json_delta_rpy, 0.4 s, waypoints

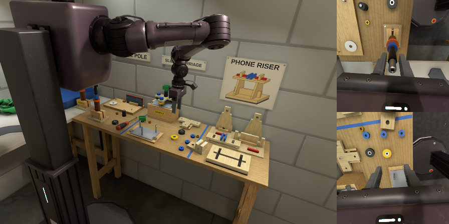R 402 -299 211, 0 0 -100, -100 5 0, 50. L 392 256 234, -1 0 -100, -100 7 1, 28. Base. Camera -466 -650 649, 82 37 -44, 44 -90 5

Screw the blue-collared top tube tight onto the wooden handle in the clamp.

{"right": {"position": {"x": -0.5, "y": 0.4, "z": 0.4}}, "left": {"position": {"x": -0.1, "y": 0.2, "z": 0.8}, "rotation": {"roll": 0.0, "pitch": 0.0, "yaw": 54.2}}, "base": {"forward": 0.1, "left": 0.0, "turn_left": 0.0}}
